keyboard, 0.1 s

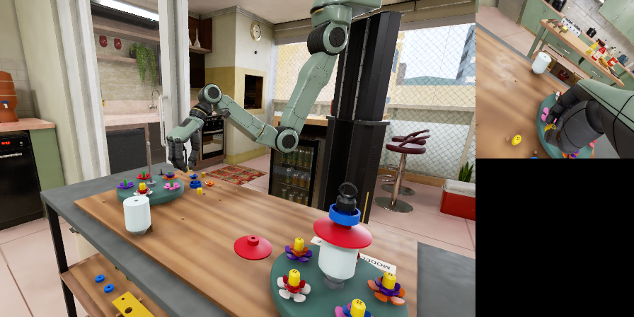R -167 237 760, 0 100 -1, -67 0 -74, 7, tips 20 41 148, 30 68 150, 8 66 150, -14 51 67. Base. Camera 345, 1 26 96, 100 -3 0

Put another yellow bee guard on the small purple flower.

> a15 r2 w11 q2 x7
